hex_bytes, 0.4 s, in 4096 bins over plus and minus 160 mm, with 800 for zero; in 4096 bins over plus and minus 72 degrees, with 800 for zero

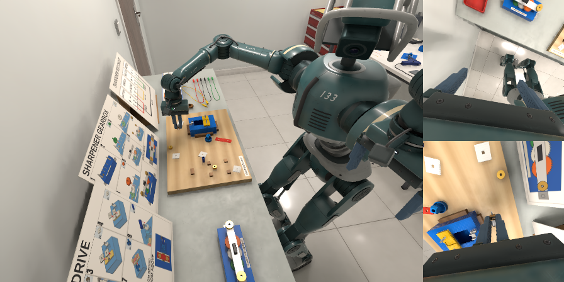R -179 622 805, -1 100 0, -100 -1 -4, 11. L 300 372 266, 0 100 0, -29 0 96, 110. Base. Camera 706, -3 67 74, 100 5 0

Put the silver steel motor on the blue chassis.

6D256C6B28007FBC4EEEF800800800800800800000800800800
